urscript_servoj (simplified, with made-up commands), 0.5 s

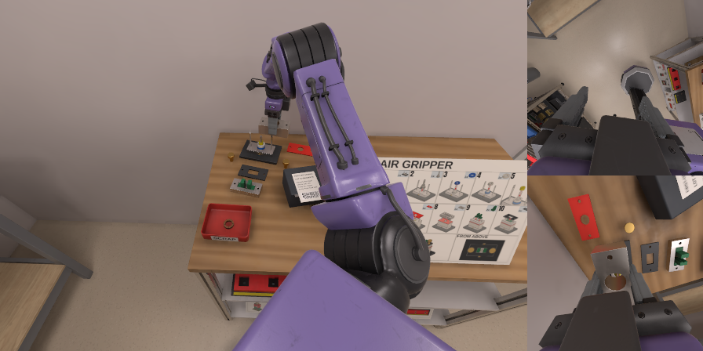R joints 126 26 -33 65 34 -69 127, 502 -604 148, 0 0 -100, -42 91 0, 48. L joints 170 -8 -42 82 53 -118 1, 404 426 509, 0 0 -100, 0 -100 0, 94. Torso joints 808. Base. Head -50 49. Camera 101 -60 670, 41 -50 -76, -77 -64 0
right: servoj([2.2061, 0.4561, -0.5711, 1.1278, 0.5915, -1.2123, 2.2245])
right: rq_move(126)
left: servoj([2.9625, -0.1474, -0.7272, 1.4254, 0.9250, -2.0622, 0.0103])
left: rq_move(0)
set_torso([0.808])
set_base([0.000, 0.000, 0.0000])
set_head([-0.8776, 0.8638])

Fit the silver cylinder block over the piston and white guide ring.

right: servoj([2.2056, 0.2984, -0.5052, 1.1683, 0.6229, -1.2238, 2.3679])
right: rq_move(153)
left: servoj([2.9661, -0.1491, -0.7278, 1.4294, 0.9248, -2.0618, 0.0090])
set_base([0.000, 0.000, 0.0001])
set_head([-0.8753, 0.8638])
